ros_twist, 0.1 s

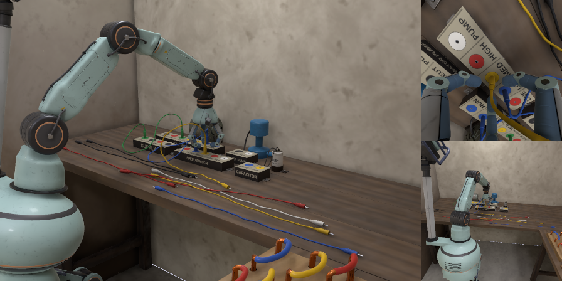R 520 -144 62, 0 0 -100, -34 94 0, 40, tips 0 -28 132, 24 14 133, -24 14 132. Base. Camera -760 -1315 560, 72 64 -26, 66 -75 -1

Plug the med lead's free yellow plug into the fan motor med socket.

twist: {linear: {x: 0.000, y: 0.000, z: 0.030}, angular: {x: 0.00, y: 0.00, z: 0.00}}
gripper: {position: 0.040}
thumb: {thumb_x: 0.000, thumb_y: 0.000, thumb_z: 0.000}
index: {index_x: 0.000, index_y: 0.000, index_z: 0.000}
middle: {middle_x: 0.000, middle_y: 0.000, middle_z: 0.000}
cmd_vel: {linear: {x: 0.000, y: 0.000}, angular: {z: 0.00}}
